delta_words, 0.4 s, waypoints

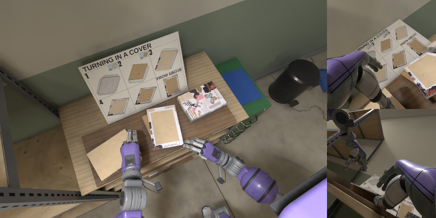R 98 858 197, -85 34 41, -31 -94 14, 21, tips 15 29 124, 23 65 125, 6 65 125, -10 40 66. L -116 786 184, -10 85 52, 16 53 -83, 92, tips 15 7 125, 23 -100 126, 7 -100 125, -10 -40 66. Base. Camera 900, 0 92 40, 100 0 0

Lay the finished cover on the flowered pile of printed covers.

R left 28 away 13 tipaway 0 close 1t500501500i500499500m500499500r500500500 L right 0 open 1t500499500i500500500m500500500r500500500 B500500500
